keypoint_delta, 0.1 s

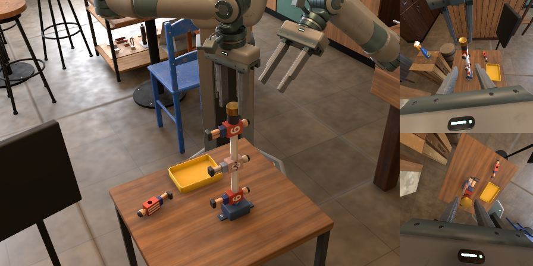R 44 601 930, 0 100 0, -72 0 69, 48. L 153 597 1021, -60 64 -48, -63 0 78, 54. Base. Camera 978, -4 59 81, 100 6 0

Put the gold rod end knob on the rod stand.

R500501500462500480536500520 L500500500503500497497500504 B500500500
